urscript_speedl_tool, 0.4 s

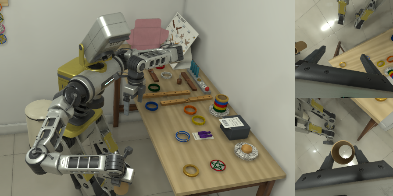R -16 1025 958, 11 87 49, 97 0 -23, 58. L 12 876 1255, 0 100 0, 46 0 89, 110. Base. Camera 1947, 5 55 83, 100 -8 0

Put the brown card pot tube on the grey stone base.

speedl(in_tool([0.000, 0.000, 0.000, 0.00, 0.00, 0.00]), a=5) # right
rq_move(128) # right
speedl(in_tool([0.000, 0.000, 0.000, 0.00, 0.00, 0.00]), a=5) # left
rq_move(0) # left
set_base([0.186, 0.020, 0.578])
